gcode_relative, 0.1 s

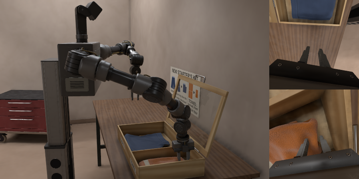R 605 -194 42, 8 0 -100, 100 6 8, 38. L 361 339 263, 0 0 -100, -100 -2 0, 30. Base. Camera 294 -1403 717, 3 98 -22, 100 -4 -1

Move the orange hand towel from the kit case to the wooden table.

T1 G91 G1 X-0.5 Y0.0 Z-3.2
